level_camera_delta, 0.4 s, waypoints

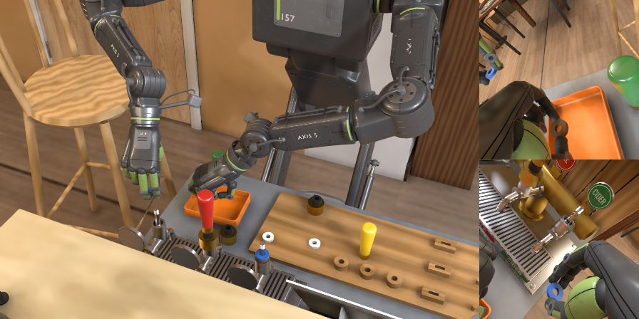R -198 862 922, 0 100 0, -9 0 -100, 17, tips 15 30 124, 24 62 126, 6 63 126, -10 42 58, -22 41 52. L -78 945 968, 0 100 1, 100 0 -5, 10, tips 17 -29 106, 18 -64 108, 6 -45 65, -10 -42 57, -22 -41 52. Base. Camera 985, -1 65 76, 100 2 0

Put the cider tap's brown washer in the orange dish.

R500500500500500500485t500507498i499496499m500495498r500500500l501500500 L499534501500501500490t500498499i501504498m500500500r500500500l501501501 B500500500
